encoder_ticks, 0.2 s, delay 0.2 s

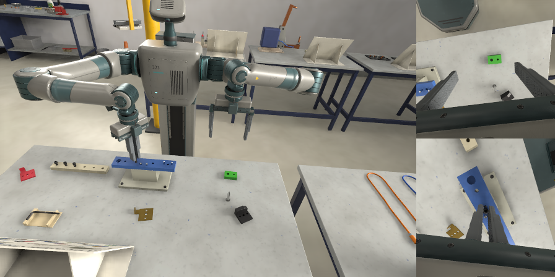R joints 95 26 -90 113 -85 91 -149, 525 -63 127, 0 -1 -100, -83 56 0, 12. L joints 104 61 -84 129 107 -99 70, 447 299 210, 0 0 -100, 0 100 0, 128. Torso joints 681. Base. Camera 1182 224 724, -81 0 -59, -5 100 6
3130,2342,1027,3329,1079,3080,354,12,3228,2741,1091,3517,3261,917,2843,128,681,0,0,2048

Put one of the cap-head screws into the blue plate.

3126,2342,1025,3330,1074,3077,355,0,3228,2741,1091,3517,3261,917,2843,128,681,0,0,2048
